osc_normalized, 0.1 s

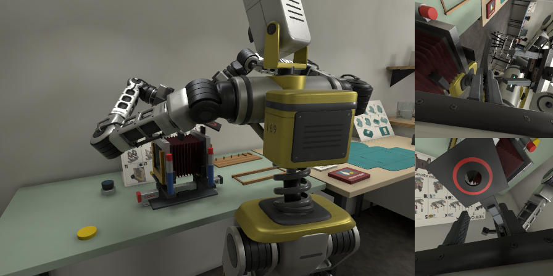R 321 154 363, 27 66 -70, -84 51 15, 54. L 342 229 328, -31 -85 -42, -14 -40 91, 5. Base. Camera -550 344 450, 95 -21 -24, -22 -98 -1

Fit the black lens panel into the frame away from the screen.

[-0.006, -0.060, 0.009, 0.026, 0.131, -0.186, 0.02, -0.081, 0.018, 0.027, 0.014, -0.125, -0.041, 0.99, 0.000, 0.000, 0.000]
